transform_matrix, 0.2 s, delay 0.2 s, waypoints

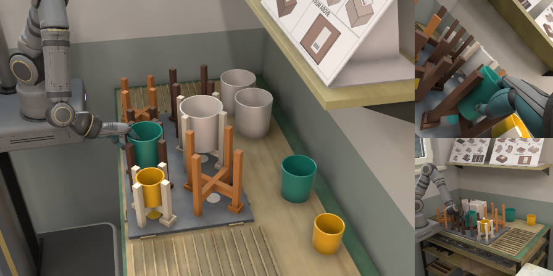R 307 -255 149, 32 3 -95, 95 -2 32, 1, tips 12 32 104, 20 46 105, 5 46 106. Base. Camera 317 -1292 929, 16 79 -59, 98 -20 -1
matrix: 0.006 0.947 0.323 0.307 0.999 -0.016 0.028 -0.255 0.031 0.322 -0.946 0.149; gripper: 0.001; thumb: 0.012 0.032 0.104; index: 0.020 0.046 0.105; middle: 0.005 0.046 0.106
base: 0.000 0.000 0.000

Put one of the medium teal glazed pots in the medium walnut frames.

matrix: 0.005 0.945 0.326 0.307 0.999 -0.015 0.028 -0.254 0.031 0.325 -0.945 0.143; gripper: 0.000; thumb: 0.014 0.046 0.099; index: 0.019 0.041 0.103; middle: 0.005 0.039 0.102
